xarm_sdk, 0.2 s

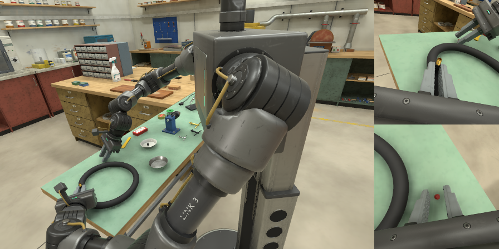R 575 -245 21, 56 4 -83, 52 -79 32, 26. L 587 -24 37, 30 -92 -26, -95 -31 0, 9. Base. Camera 207 549 568, -5 -89 -46, -100 8 -5
right.set_servo_cartesian([574.8, -244.6, 21.4, 159.1, -27.6, 43.3])
right.set_gripper_position(198)
left.set_servo_cartesian([587.1, -24.2, 37.4, 178.9, -75.0, -71.0])
left.set_gripper_position(66)
base.move(0.0, 0.0, 0.0)

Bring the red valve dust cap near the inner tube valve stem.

right.set_servo_cartesian([572.4, -247.9, 17.1, 160.3, -17.3, 53.5])
right.set_gripper_position(200)
left.set_servo_cartesian([587.0, -25.1, 37.6, 179.0, -75.0, -71.0])
left.set_gripper_position(0)
